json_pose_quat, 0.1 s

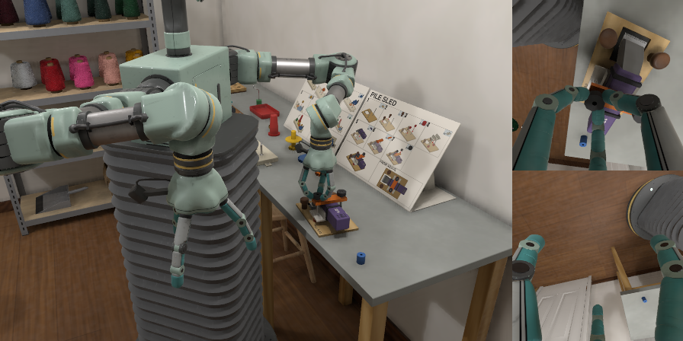R 327 -485 290, 0 0 -100, 0 100 0, 142, tips 0 -82 147, 71 41 147, -71 41 147. L 382 97 98, -1 -1 -100, 4 100 -1, 20, tips 0 15 145, 18 -11 146, -16 -8 145. Base. Camera 648 -1017 732, -34 83 -44, 93 37 -3
{"right": {"position": [0.327, -0.485, 0.290], "rotation": [0.001, 0.000, -1.000, -0.002], "gripper": 0.142, "thumb": [0.000, -0.082, 0.147], "index": [0.071, 0.041, 0.147], "middle": [-0.071, 0.041, 0.147]}, "left": {"position": [0.382, 0.097, 0.098], "rotation": [0.004, -0.019, -1.000, 0.006], "gripper": 0.020, "thumb": [0.000, 0.015, 0.145], "index": [0.018, -0.011, 0.146], "middle": [-0.016, -0.008, 0.145]}, "base": [0.000, 0.000, 0.000]}

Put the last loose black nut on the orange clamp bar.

{"right": {"position": [0.327, -0.484, 0.290]}, "left": {"rotation": [0.005, -0.060, -0.998, 0.006], "gripper": 0.005, "thumb": [0.001, 0.012, 0.143], "index": [-0.010, -0.003, 0.130], "middle": [0.007, -0.006, 0.135]}}
